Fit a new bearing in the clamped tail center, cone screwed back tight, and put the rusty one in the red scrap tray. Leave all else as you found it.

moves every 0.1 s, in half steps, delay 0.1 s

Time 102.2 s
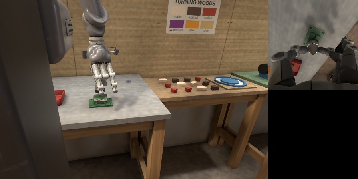C523 R455561415500600500553500415031t500471659i530600675m500526661r470600675e433401383

Rt500513493m500480490
R498498500t500500499m500499500
R498496500500508500500t500498500m500501500
R498490500t500497500m500503500
R500468500t500495500m500504500
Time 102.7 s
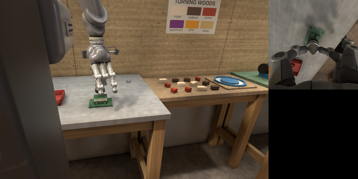C523 R455561415500600500551500414033t500471659i530600675m500527661r470600675e432400382

R502444500502498500500t500492500i500507496m500508500r500507496
R501422502509480498500t500490505i500514491m500514510r500514491
R503408507518462494500t500485515i500515490m500520517r500519487
R501420515525448489500t500477516i500514490m500520513r500517488
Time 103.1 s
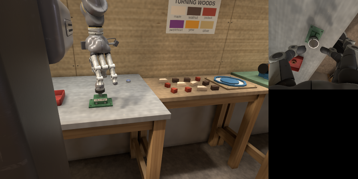C523 R455547416501600506559504420053t500462662i530608669m500539667r470608669e432388369

R501442521530440486500t500473511i500512490m500525507r500512491
R504454528528440484500t500471505i500509493m500526502
R506458534527444482500t500471501i500506495m500528501r500503497
R502464533523454483500t500474499m500525500
